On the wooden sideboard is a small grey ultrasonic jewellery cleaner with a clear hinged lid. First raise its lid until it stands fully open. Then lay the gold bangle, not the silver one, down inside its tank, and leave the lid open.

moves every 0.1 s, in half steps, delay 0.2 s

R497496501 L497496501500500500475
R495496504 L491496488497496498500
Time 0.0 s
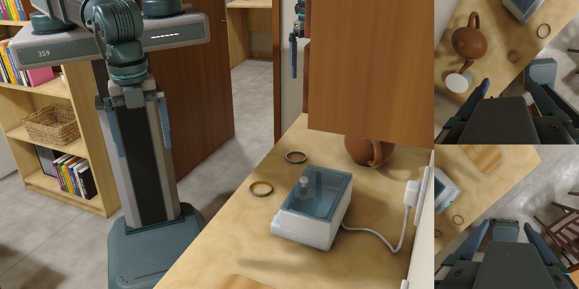C530 R456596411499600500404499473080e444533433 L555596502500600500403500474080e534533517

R490496508 L482496468492488498500
R484496511 L472496446486480496500
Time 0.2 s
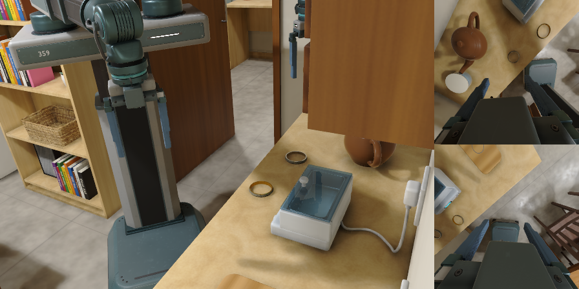C530 R456596411499600500404499473080e444533433 L555596501500600500403500474080e534533517

R480498514499500497500 L466494428482474494500
R479498516 L460494418482470492500
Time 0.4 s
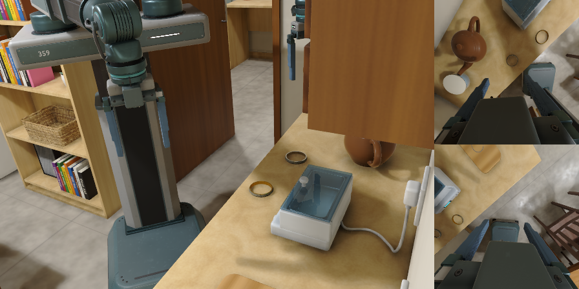C530 R455596412499600500404499473080e443533434 L553596497501600496405500469080e533533516

R478498517500500500500 L458490417482470492500
R479496516 L460488418483470490500
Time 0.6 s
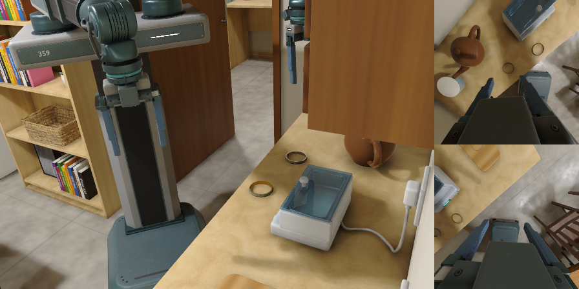C530 R453596413500600500404500473080e441533435 L549595488505599490409500459055e528533513

R479496516 L460488418481470489500
R478498517 L461486416482470487500
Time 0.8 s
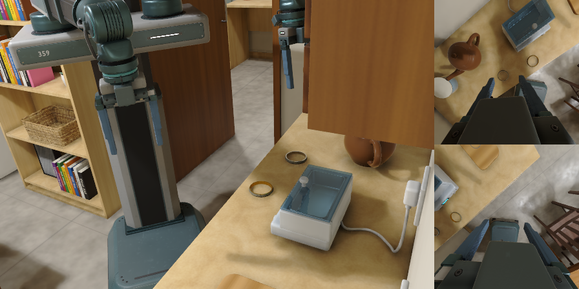C530 R451596415500600500404500473080e439533437 L545595479509598485414500449055e523533508

R478498517 L460484418485470486500
R479496516 L460482418485470486500
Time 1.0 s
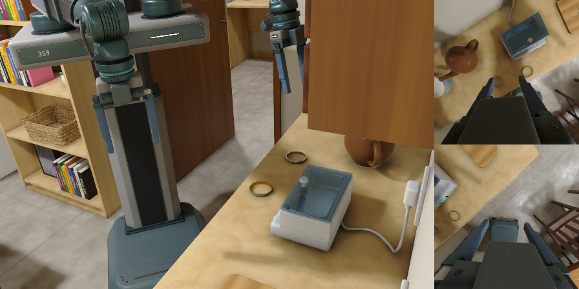C530 R449596416500600500404500473080e437533438 L540594470516597480420500439055e516533504

R479496516 L461480416485470486500
R479498516 L460480418486470485500
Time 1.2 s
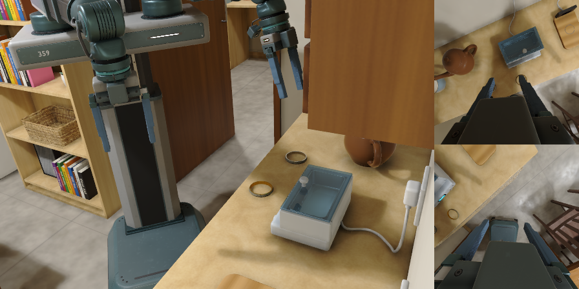C530 R446596418500600500404500473080e434533441 L535592459525594476430501429055e506533495

R479498516 L463480422488472486500
R483498513 L469482435489476487500
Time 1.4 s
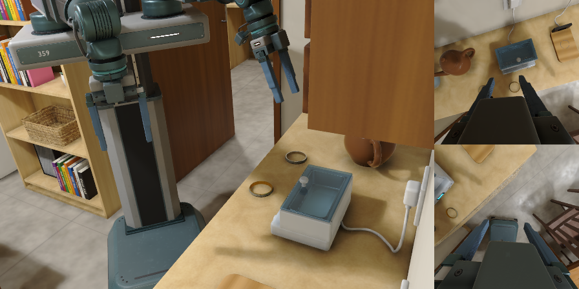C530 R445596420500600500404500473080e433533442 L532591452531592475436501423055e502533492

R488498512 L477484452492482490500
R493496508 L486488473494490494500
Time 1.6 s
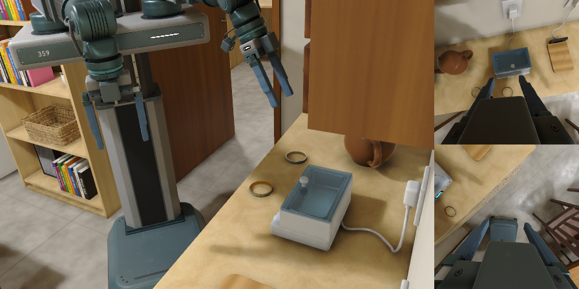C530 R443596421500600500404500473080e431533443 L528589443538589475444501417055e496533484

L493494491
L497496501
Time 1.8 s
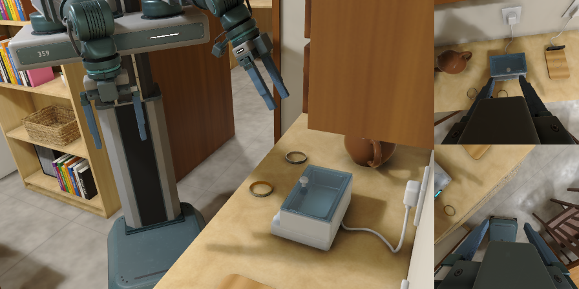C530 R442596422500600500404500473080e430533444 L526588439543587475449500414055e491533479

R499498502 L499498502500500500500
hold
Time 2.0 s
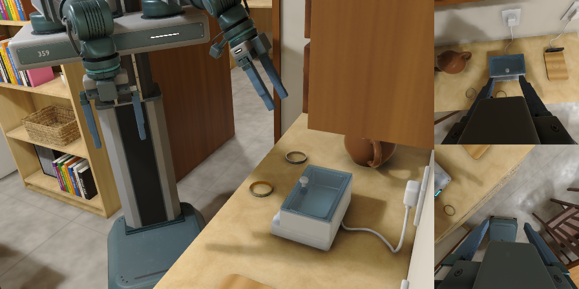C530 R442596422500600500404500473080e430533444 L526587438543587475450500414055e490533478

R499502502 L499500502
R499510502e501512498 L498508503e499512502
R499520502e500524500 L498520503e500524500
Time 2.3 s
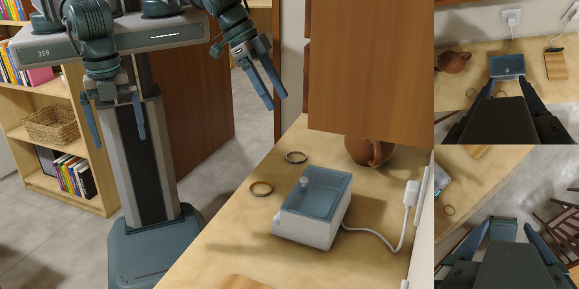C530 R442596422500600500404500473080e430533444 L526587438543587475450500414055e490533477

R499532502e500534500 L499532502e500534500
R499542502e500542500 L499542502e504542498
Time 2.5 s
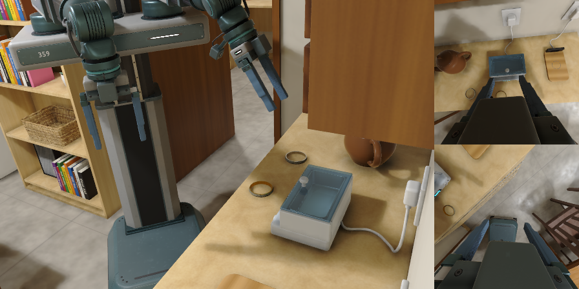C530 R442597422500600500404500473080e430535444 L526589438543587475450500414055e490535478

R499552502e500544500 L499550502e505544496
R499556502e500544500 L499554502e508544495
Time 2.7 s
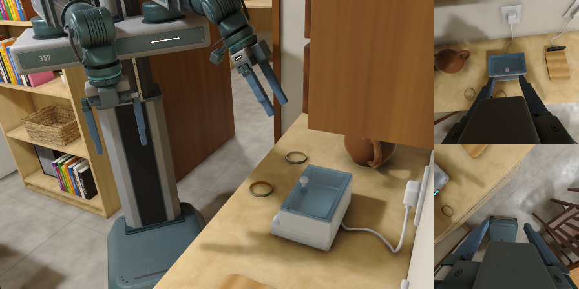C530 R442600422500600500404500473080e430537444 L526592438543587475450500414055e490537478

R499554502e500544500 L499552502e504544498
R499556502e500544500 L499550502e501544498
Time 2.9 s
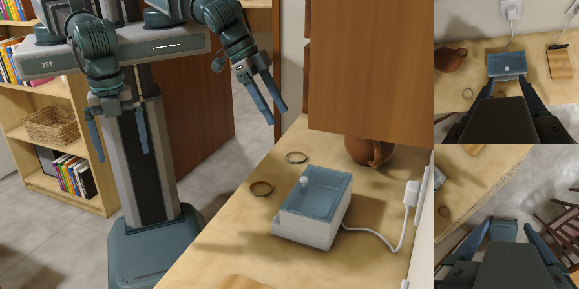C530 R442605422500600500404500473080e430542444 L526597438543587475450500414055e490542477

R498554503e500544500 L498548503e500544500
R498556503e500544500 L498552503e501544498
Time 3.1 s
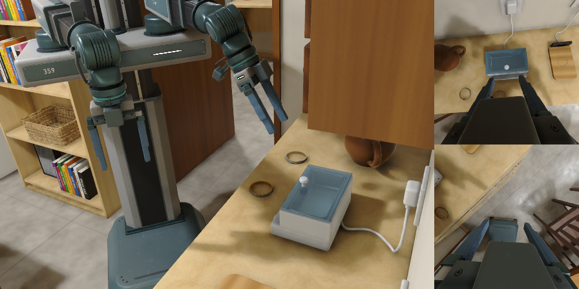C530 R442612422500600500404500473080e430550444 L526604438542588476450500414055e491550477

R499556502e500544500 L499550502e501544498
R500554500e501544498 L500548500e501544498
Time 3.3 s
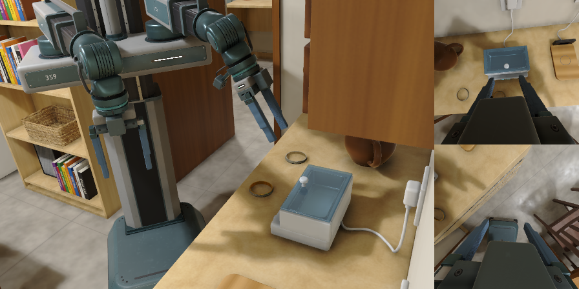C530 R442615422500600500404500473080e430552444 L526607438542587476450500414055e491552477

R499554502e501544498 L499550502e501544498
R499556502e500544500 L499550502e501544498
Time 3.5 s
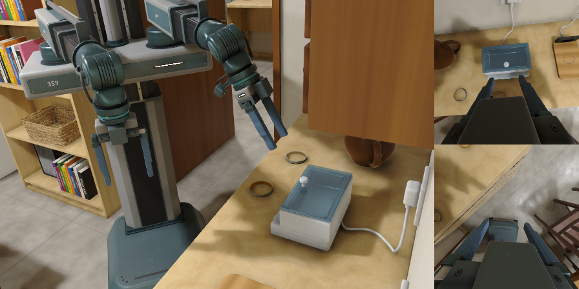C530 R442622422500600500404500473080e430560444 L526614438542588476450500414055e491560477

R499554502e500544500 L499550502e501544498
R499554502e500544500 L499550502e501544498
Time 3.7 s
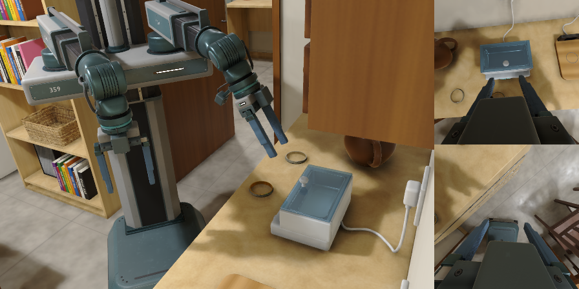C530 R442625422500600500404500473080e430562444 L526618438542588476450500414055e491562477

R499554502e500544500 L499548502e500544500
R499552502e498544499 L499548502e500544500
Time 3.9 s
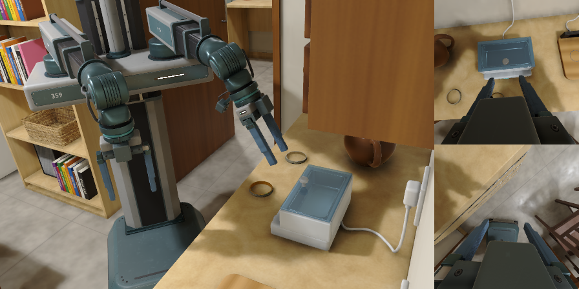C530 R442630422500600500404500473080e430567444 L526622438542588476450500414055e491567477

R499546502e498544499 L499542502e496544502
R499538502e498540499 L499532502e493540503
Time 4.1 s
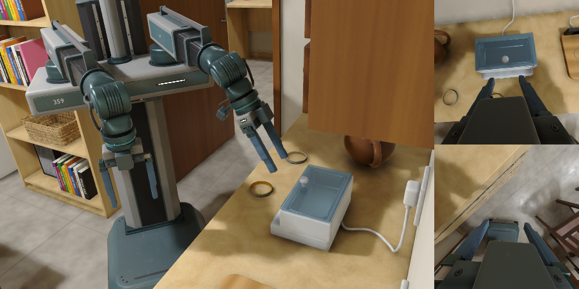C530 R442637422500600500404500473080e430575444 L526629438542587476450500414055e491575477

R499522502e498524499 L498518503e496524502
hold
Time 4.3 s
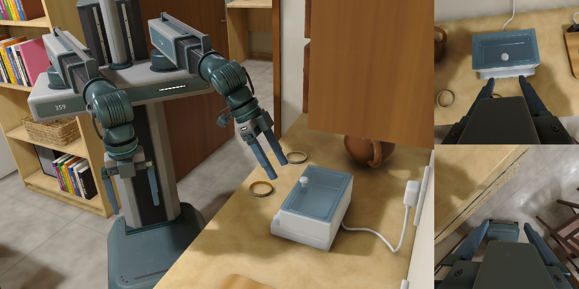C530 R442640422500600500404500473080e430577444 L526632438542587475450500414055e490577477

L499496502
hold
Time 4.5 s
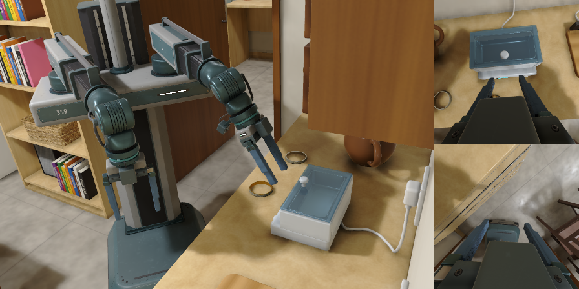C530 R442643422500600500404500473080e430581444 L526635438543587475450500414055e490581478

hold
L501498498500500500485
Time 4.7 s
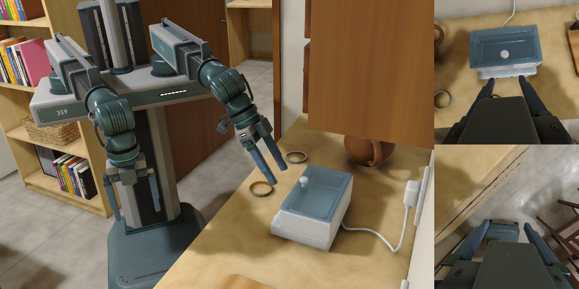C530 R442643422500600500404500473080e430581444 L526635438543587475450500414055e490581478

L518498490
L537498480
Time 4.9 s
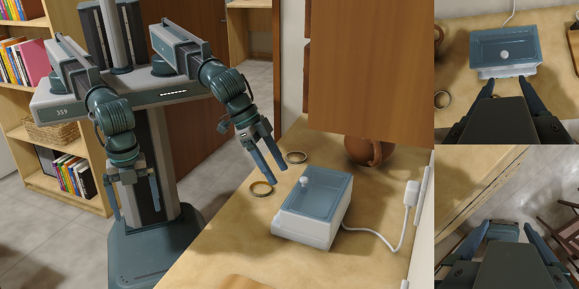C530 R442643422500600500404500473080e430580444 L526635438543587475450500414055e490580478

L550498474
L552496471498498499500
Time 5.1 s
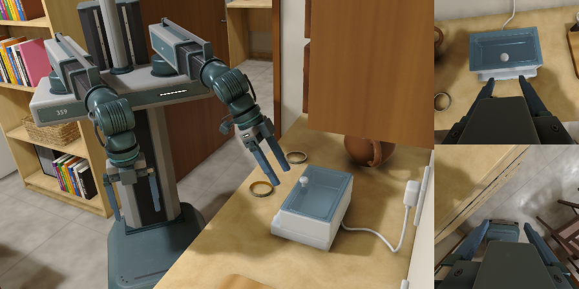C530 R442643422500600500404500473080e430580444 L528635436543587475450500414055e491580477

L541496478
L527496486
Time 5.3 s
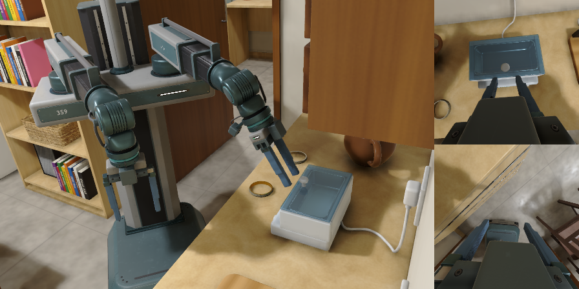C530 R442643422500600500404500473080e430580444 L536635432543587475450500413040e499580471

L513496494
hold
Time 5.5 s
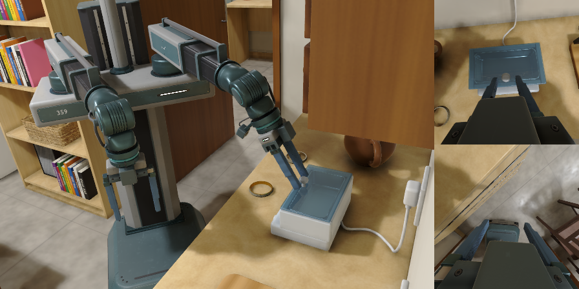C530 R442643422500600500404500473080e430580444 L538635431543587475450500413040e500580470

L498498503500500500476
hold
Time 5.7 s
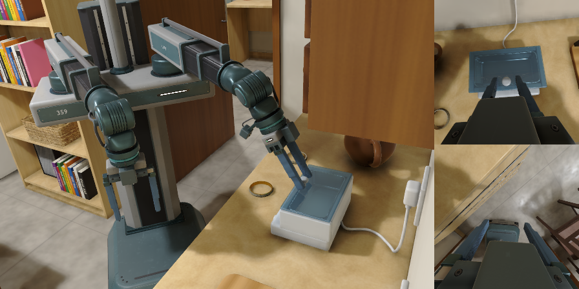C530 R442643422500600500404500473080e430580444 L539635430543587475450500413040e502580469

L499496502
hold
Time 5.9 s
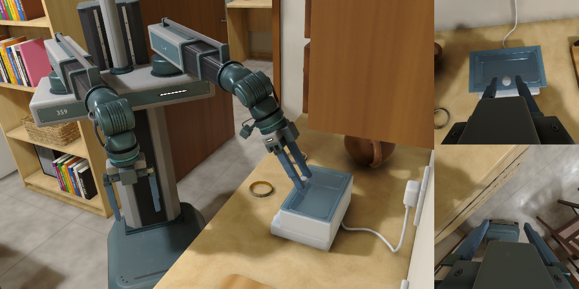C530 R442643422500600500404500473080e430580444 L539635430543587475451500413040e502580469

hold
hold
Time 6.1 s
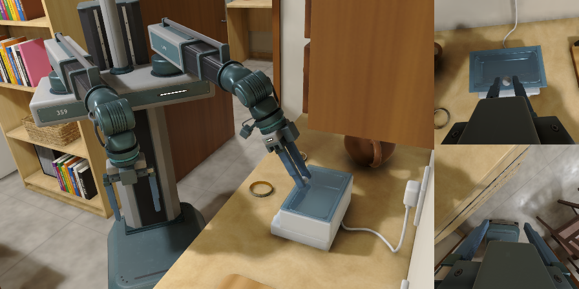C530 R442643422500600500404500473080e430580444 L539635430543587475451500413021e502580469

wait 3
L500488500495500492500
L504478498492500486500
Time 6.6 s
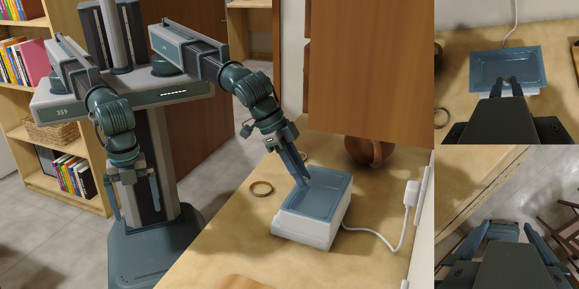C530 R442643422500600500404500473080e430580444 L539635430543587475451500413019e502580469

L508470495489500479500
L511466493487500478500
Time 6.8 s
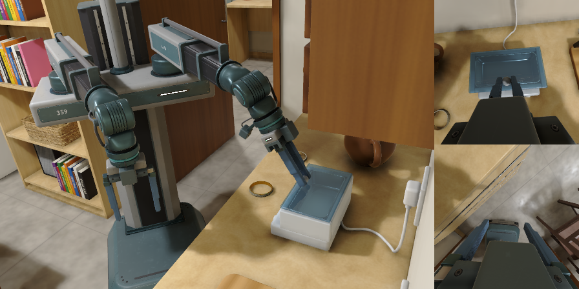C530 R442643422500600500404500473080e430580444 L540634430546585474451500413019e501580470

L514464492487500478500
L518464490489500479500
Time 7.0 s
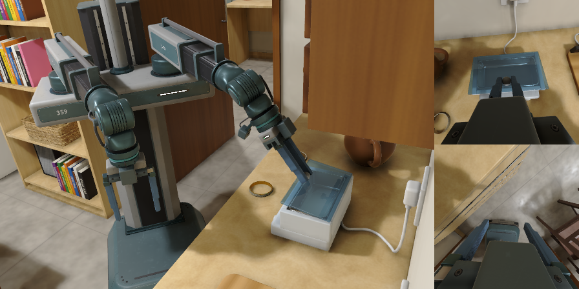C530 R442643422500600500404500473080e430580444 L541630429554578469451500413019e498580472

L521464489491500480500
L523466488490500482500
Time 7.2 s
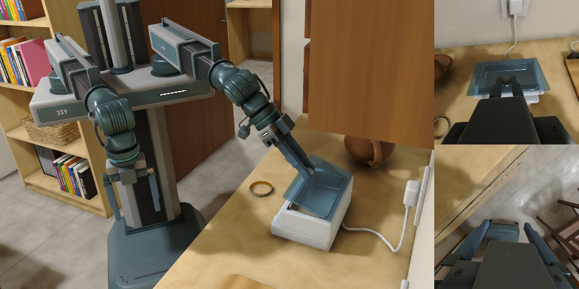C530 R442643422500600500404500473080e430580444 L542627428558574467451500413019e497580473

L524470487490500485500
R499498502 L523476488493500489500
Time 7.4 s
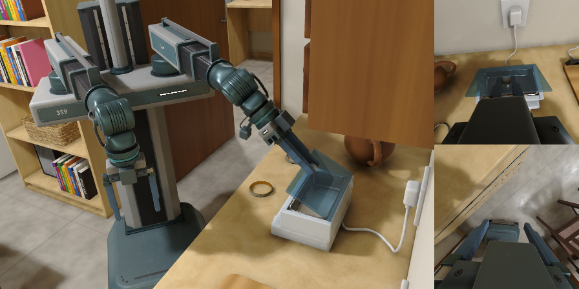C530 R442643422500600500404500473080e430580444 L545623427564568464451500413019e496580473

L520482491495500492500
L516486493497500493511
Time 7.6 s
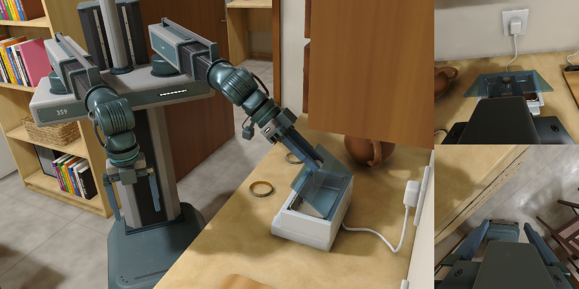C530 R442643422500600500404500473080e430580444 L547621426566565463451500413019e496580473

L509492496
hold
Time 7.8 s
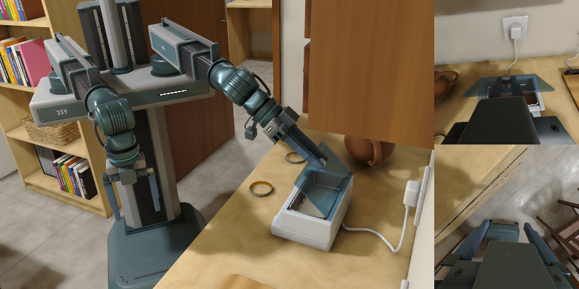C530 R441643422500600500404500473080e430580444 L548620425568563461451500413019e496580473

hold
hold
